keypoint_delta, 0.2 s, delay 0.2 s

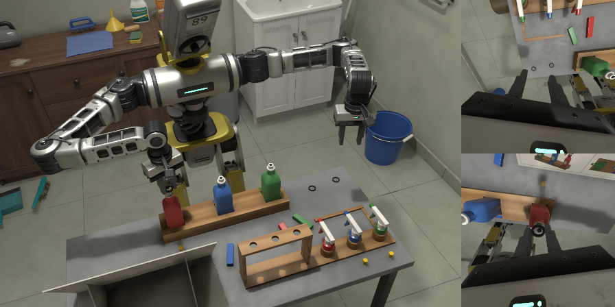R -246 888 848, 0 100 0, -80 0 -60, 26. L 315 821 949, 0 100 0, -100 0 5, 42. Base. Camera 1101, -4 67 74, 100 6 0

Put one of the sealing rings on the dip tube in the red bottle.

R494517507497500496504500502 L500500500 B500500500
